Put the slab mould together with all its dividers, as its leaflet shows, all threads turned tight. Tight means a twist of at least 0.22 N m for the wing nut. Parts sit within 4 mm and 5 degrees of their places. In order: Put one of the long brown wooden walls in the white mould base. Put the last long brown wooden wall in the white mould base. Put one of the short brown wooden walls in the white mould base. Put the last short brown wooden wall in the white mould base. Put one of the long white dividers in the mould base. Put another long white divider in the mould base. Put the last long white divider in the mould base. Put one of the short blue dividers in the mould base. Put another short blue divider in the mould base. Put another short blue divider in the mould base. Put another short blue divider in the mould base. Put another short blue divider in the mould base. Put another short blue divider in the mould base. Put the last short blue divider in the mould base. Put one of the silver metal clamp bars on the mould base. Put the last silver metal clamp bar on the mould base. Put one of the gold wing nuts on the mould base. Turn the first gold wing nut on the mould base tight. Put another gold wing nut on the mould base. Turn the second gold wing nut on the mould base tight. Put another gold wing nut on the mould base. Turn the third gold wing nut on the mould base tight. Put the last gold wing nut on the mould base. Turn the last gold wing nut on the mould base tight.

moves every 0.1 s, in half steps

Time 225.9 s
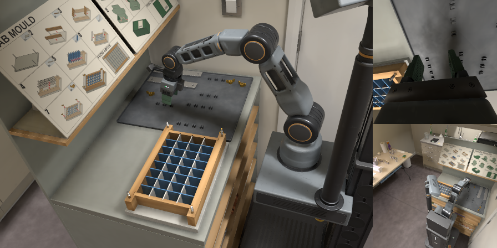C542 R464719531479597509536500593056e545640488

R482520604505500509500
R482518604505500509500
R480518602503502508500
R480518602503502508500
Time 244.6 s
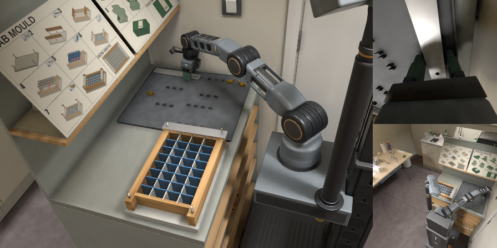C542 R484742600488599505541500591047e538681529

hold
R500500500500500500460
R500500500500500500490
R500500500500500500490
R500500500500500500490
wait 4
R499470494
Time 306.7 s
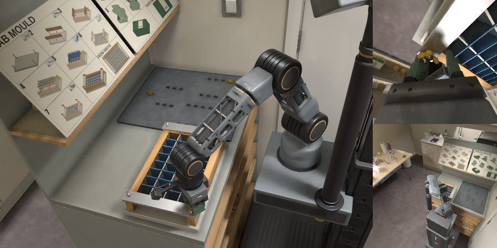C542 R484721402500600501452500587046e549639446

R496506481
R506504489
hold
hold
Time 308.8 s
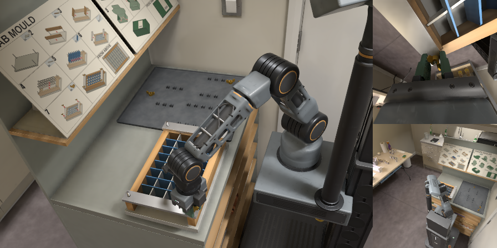C542 R484722399500600501570499571024e548640445

R500500500500578500500
R500500500500548500500
R500500500500518500500
hold
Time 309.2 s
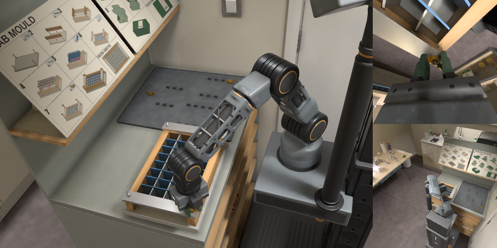C542 R484722399500600501587499549027e548640445

R500500500500504500492
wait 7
R500500500500502500510
R500500500500502500507
hold
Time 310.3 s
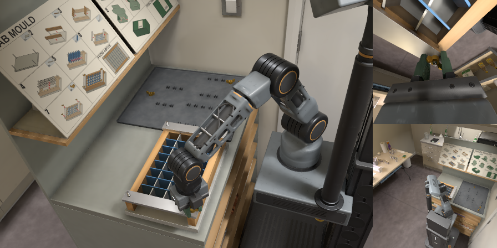C542 R484722399500600501587499549027e548640445

hold
hold
hold
hold
hold
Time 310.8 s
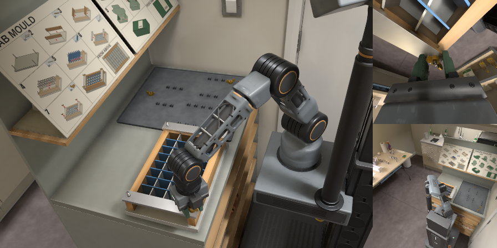C542 R484722399500600501588499548034e548640445

R501466504
R503436510500500500497
R513430540
R523442570500496500500
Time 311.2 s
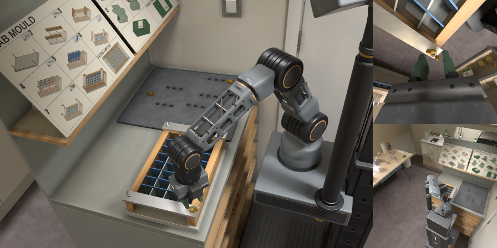C542 R485712403500600501588500548034e552636449

R532464593500494500500
R537488602500494498500
R536504604500496498500
R534510606500496500500
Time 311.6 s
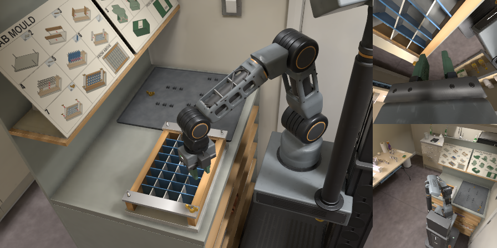C542 R492707424500600500586500551031e565630460

R534514606502494500500
R536514606502494500500
R536512606502494498500
R536512606502494498500
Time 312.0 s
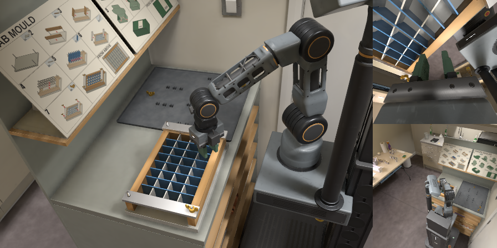C542 R499709445500600500584500554031e577628467

R534514606500494500500
R534514606500494500500
R536514608
R536512606502496498500
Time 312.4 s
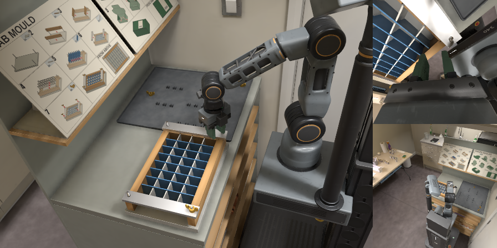C542 R508713471501600499581500558031e586628468

R534512604502494500500
R534514608502494500500
R536512608502494500500
R536512606502494498500
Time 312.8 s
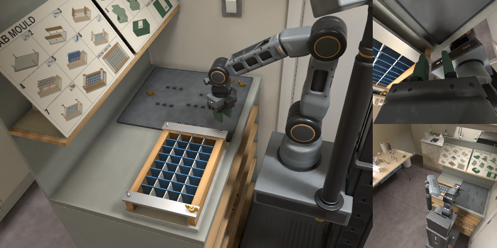C542 R516715494500600499579501562031e587628466

R534514608502494498500
R533514610502494500500
R536514608502494500500
R536512606502494498500
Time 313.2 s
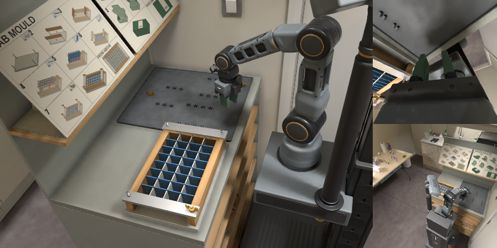C542 R524718517500600499576501565031e581628469

R534512608502494498500
R534514608502494498500
R534514608502494500500
R534512608502496500500
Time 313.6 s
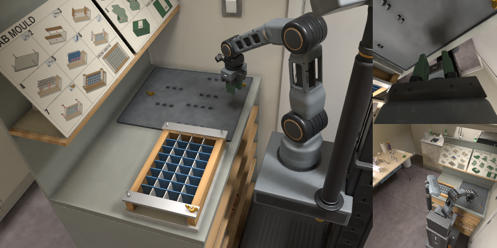C542 R531721540500600499573501568031e574629479

R536512608502496498500
R536516608502494498500
R534526606502494500500
R531536599502494500500
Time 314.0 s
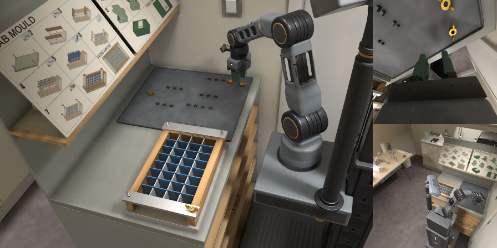C542 R539724563500600499570500571031e569634495

R523548570
R513552538
R506534517
R499512506
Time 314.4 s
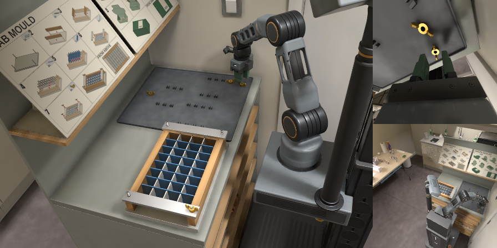C542 R543734573501600499569500572031e567639505

hold
hold
hold
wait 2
R502506500
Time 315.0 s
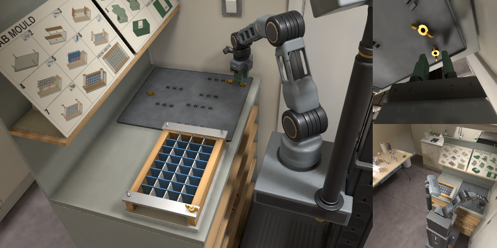C542 R542734573501600500569500572031e567639505

R504514501
R502526500
R500536500
R500534500
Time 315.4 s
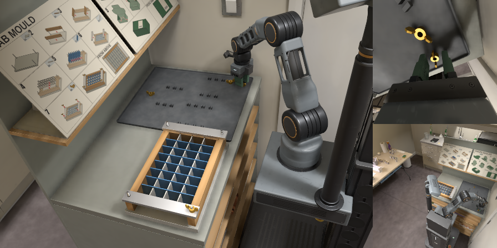C542 R543740573501600500569500572031e567640508

R500524500
R500512500
hold
hold
R500498500500500500469
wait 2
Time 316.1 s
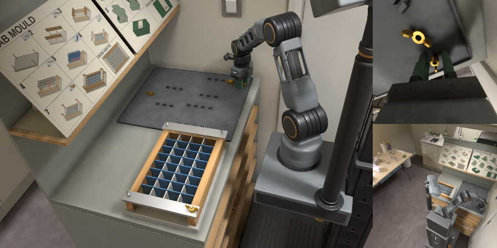C542 R543742573501600500569500572031e566641509

hold
hold
hold
hold
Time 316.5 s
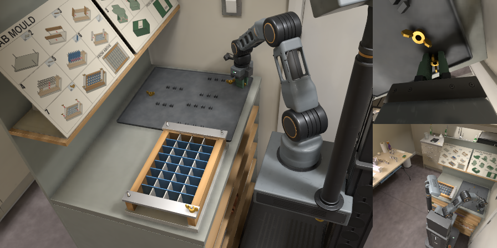C542 R543742573501600500569500572018e566641509

hold
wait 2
R496474485500498500500
R490450466500496500500
R480448437500494500500
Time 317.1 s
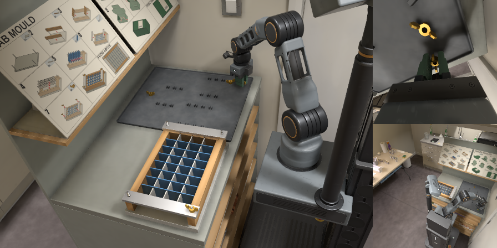C542 R542737570501600500568500573017e567638504

R473458414498492500500
R469464403498490500500
R469470401498490500500
R467472399498490500500
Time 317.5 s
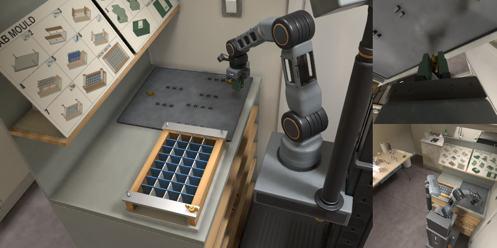C542 R535728550501600500563500578017e570632488

R467472399500490500500
R469474399500490500500
R469474399498488500500
R469472399498488500500
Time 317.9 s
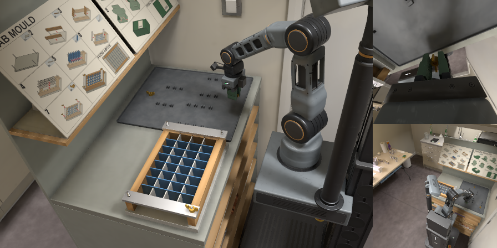C542 R529723531501600501558499582017e577628473

R467472399498490502500
R467472399498490502500
R469472401498490500500
R467472401498490500500
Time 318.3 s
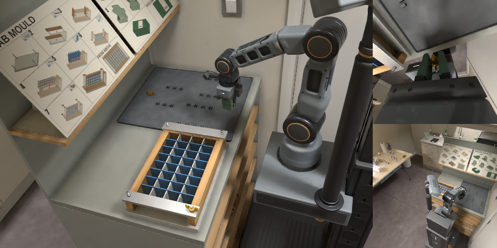C542 R522716506501600501550499587017e586628465

R467472399498490500500
R468478397498490500500
R469488403498490502500
R476510428498492502500
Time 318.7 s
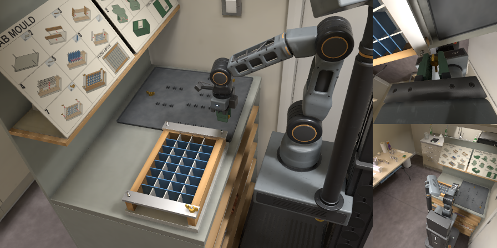C542 R515711484501600501543499590017e591629466

R484530455498494500500
R491524479
R497508494
hold
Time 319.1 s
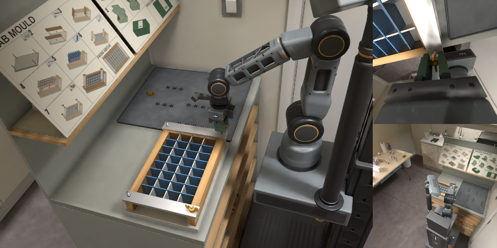C542 R513716478501600500541499591017e588629467

hold
hold
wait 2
R498502500
R498504502
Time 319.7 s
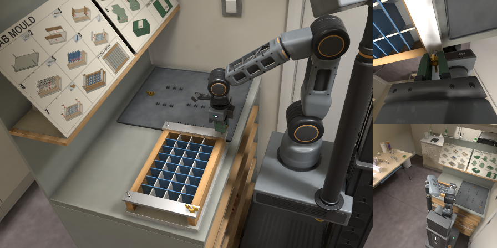C542 R512716478501600500541500591017e588629468

R498512502
R500516500
R500512500
hold
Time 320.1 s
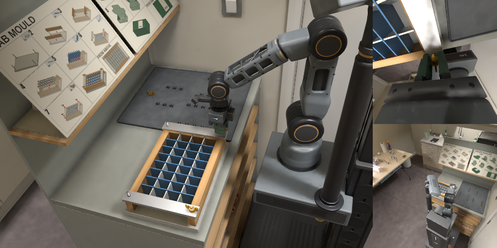C542 R512719478501600500541500591017e586628468

hold
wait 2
R500504498
R500508498
R500510500
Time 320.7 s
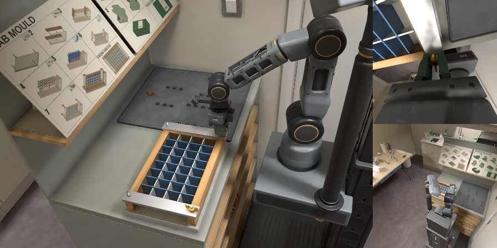C542 R512720478501600500541500591017e586628468

R500510500
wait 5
R500500498500500500529
hold
hold
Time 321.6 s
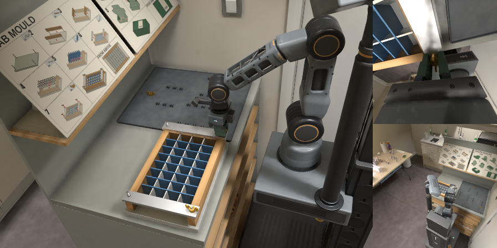C542 R512721478501600500541499591017e585628468

hold
hold
hold
hold
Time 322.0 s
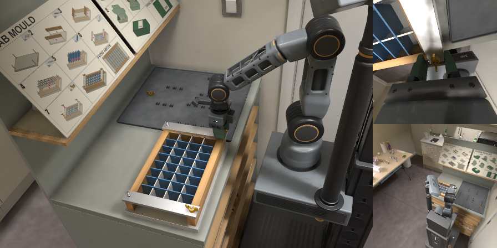C542 R512721478501600500541499591044e585628468

hold
R490500511
R474502529500498500500
R470502540500496500500
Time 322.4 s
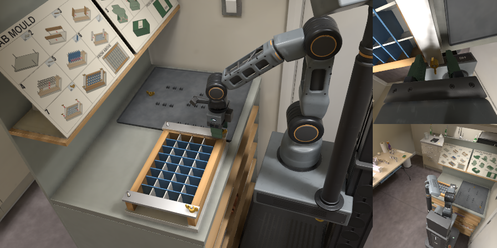C542 R510721480501600500540500592046e582628468

R482502546500494500500
R502500543
R521500537502496500500
R548498519502494500500
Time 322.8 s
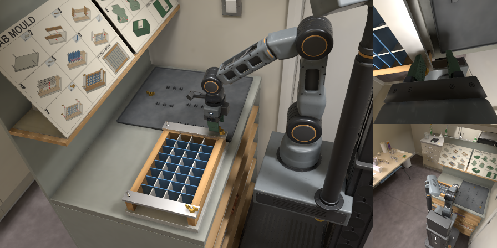C542 R509721489501600500537500593047e580628469

R578498488500494500500
R578500464500494500500
R542500455
R502500456500496500500
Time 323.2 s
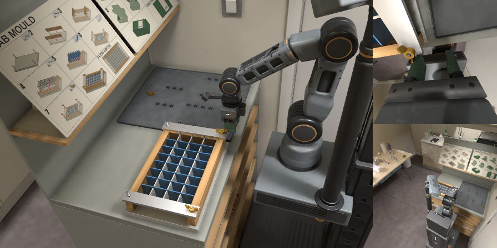C542 R523721484501600500534499594046e594629465

R479500461500494500500
R452500481498494500500
R418500509498496500500
R419500531500496500500
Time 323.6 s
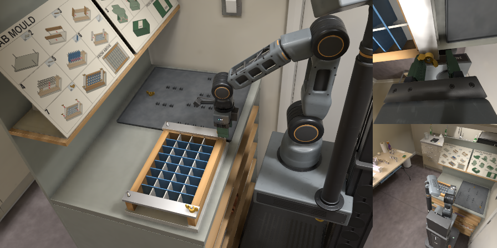C542 R512721480501600500530500595046e585628468

R454500542500496500500
R492500543500494502500
R517500541
R545500524500496500500
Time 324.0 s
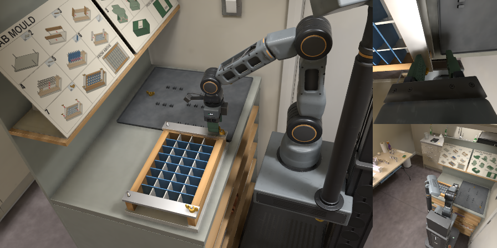C542 R508721489501600500527500596047e579628469

R579500497500494500500
R580500473502494500500
R550500460502494500500
R508500459500494498500
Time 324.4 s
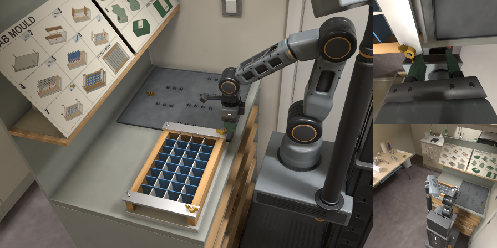C542 R522721485500600501523499597046e594629465

R481500461
R453500475498496500500
R419500499498494500500
R416500523500494500500
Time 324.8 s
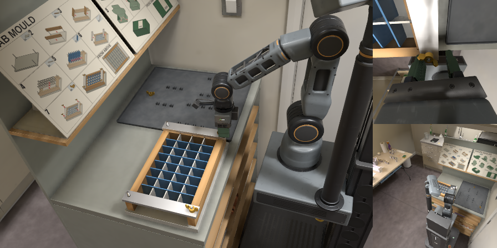C542 R512721480501600500519500598046e585628468

R446500539500496500500
R488498543500496502500
R512498542500496502500
R543500528500494500500
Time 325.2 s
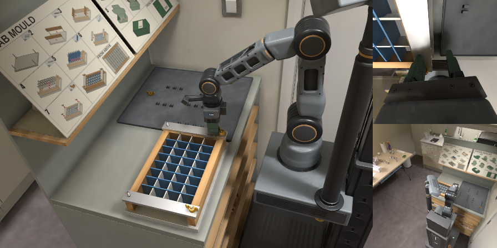C542 R506721487501600500516500599047e578628469

R580500507500494500500
R583500483502496500500
R553500465502496500500
R512500457500494498500
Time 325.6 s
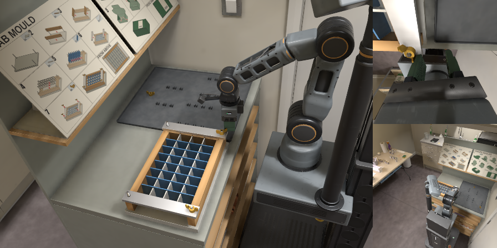C542 R521721487500600500513500599046e593629465

R488500458498494498500
R458500470498494500500
R418500491500496500500
R413500514500496500500
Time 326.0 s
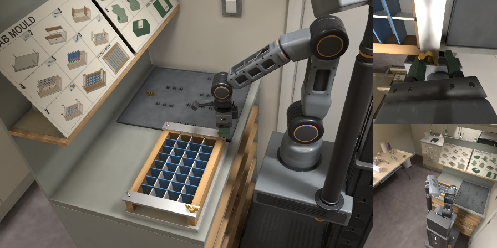C542 R512721480501600500508499600046e584628468

R445500533500496500500
R484498542500494502500
R508500542
R538500531500496500500
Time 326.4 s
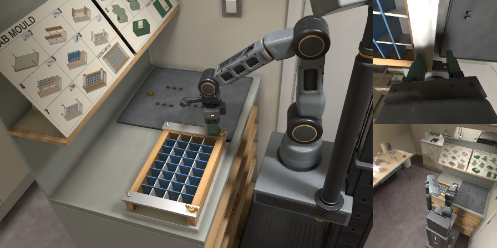C542 R505721486501600500505500600047e577628469

R579500515500494500500
R584500491500494500500
R554500471500496500500
R522500471500496498500
